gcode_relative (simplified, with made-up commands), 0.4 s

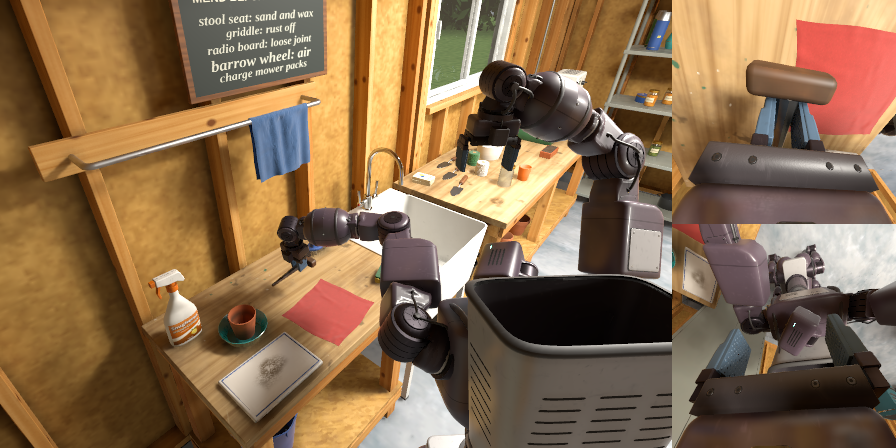R 312 57 1535, -1 0 -100, 0 -100 0, 94. L 638 503 1012, 15 -13 -98, -68 -73 0, 22. Camera -464 423 1878, 84 -4 -53, -5 -100 0

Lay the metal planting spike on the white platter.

T2 G91 G1 X-97.2 Y13.3 Z0.1 A-0.3 B0.3 C1.0 S0.2
